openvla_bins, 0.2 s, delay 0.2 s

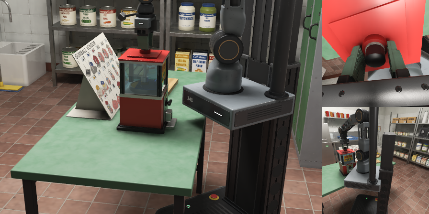R -58 -234 1667, -2 93 37, 29 -35 89, 39. Base. Camera 718, 2 -93 -37

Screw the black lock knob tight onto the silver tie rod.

128 128 128 128 128 128 0 128 128 128
